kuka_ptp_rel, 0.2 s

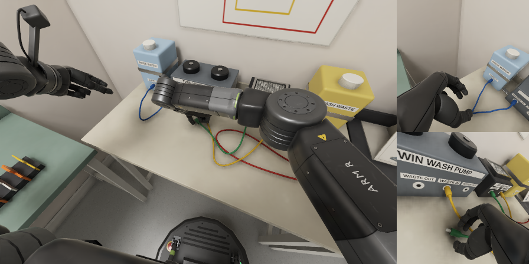R joints 95 -16 -98 61 -119 104 -48, 525 111 26, 6 4 -100, 59 -81 0, 28, tips 15 25 125, 24 68 125, 6 68 125, -10 40 66, -22 39 59. L joints 117 93 -88 133 66 -79 116, 439 375 214, 49 -41 -77, -51 -85 13, 29, tips 15 -25 125, 24 -69 126, 6 -69 125, -10 -40 66, -22 -39 59. Torso joints 206. Base. Head 12 46. Camera 135 20 482, 58 14 -80, 20 -98 -2

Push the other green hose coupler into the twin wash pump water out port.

R: PTP_REL {A1 -0.73, A2 -0.11, A3 -0.63, A4 -0.42, A5 -0.35, A6 -0.71, A7 0.17}
R: GRIP(28.4)
